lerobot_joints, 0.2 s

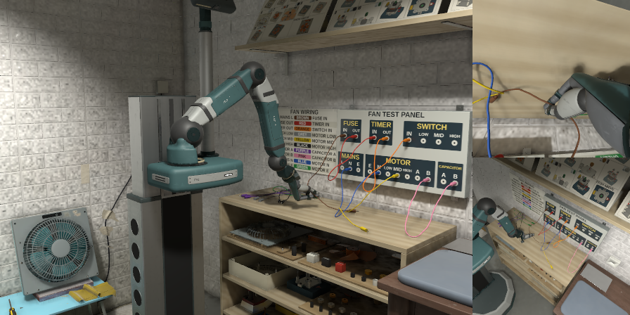R joints -82 47 120 -32 -150, 170 560 60, 43 88 -20, -41 -1 -91, 0, tips 10 44 124, 18 49 125, 6 44 65. Torso joints 660. Base. Camera 1300 -798 457, -77 63 -14, 64 77 -1
{"j1.pos": -81.9, "j2.pos": 46.8, "j3.pos": 120.0, "j4.pos": -31.6, "j5.pos": -150.0, "grip.pos": 0, "thumb_x.pos": 10.2, "thumb_y.pos": 44.0, "thumb_z.pos": 123.5, "index_x.pos": 17.6, "index_y.pos": 48.8, "index_z.pos": 124.9, "middle_x.pos": 6.0, "middle_y.pos": 43.8, "middle_z.pos": 65.2, "t1.pos": 660.2, "forward.pos": 0.0, "left.pos": 0.0, "turn_left.pos": 0.0}

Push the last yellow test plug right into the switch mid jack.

{"j1.pos": -81.3, "j2.pos": 44.4, "j3.pos": 123.0, "j4.pos": -30.7, "j5.pos": -150.0, "grip.pos": 0, "thumb_x.pos": 18.3, "thumb_y.pos": 71.5, "thumb_z.pos": 109.7, "index_x.pos": 22.3, "index_y.pos": 21.3, "index_z.pos": 109.0, "middle_x.pos": 6.0, "middle_y.pos": 44.3, "middle_z.pos": 63.1, "t1.pos": 660.3, "forward.pos": 0.0, "left.pos": 0.0, "turn_left.pos": 0.0}
